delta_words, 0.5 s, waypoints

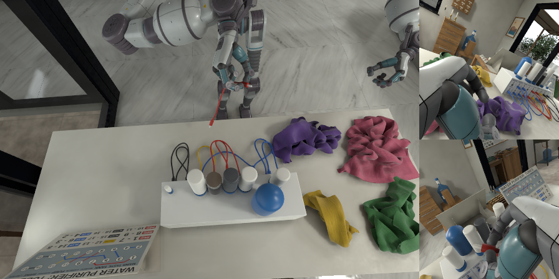R 79 555 446, 53 64 -55, -72 0 -70, 1, tips 25 42 133, 28 70 136, 9 56 78. L 656 780 645, -89 43 -13, -5 18 98, 12, tips 24 -35 133, 26 -81 135, 8 -55 93. Base. Camera 970, -5 90 43, 100 5 0

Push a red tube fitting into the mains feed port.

R left 1 near 1 tipaway 0 close 1t503511495i502490495m500500500 L left 1 near 1 tipaway 0 open 1t500501500i500500500m500500500 B500503500
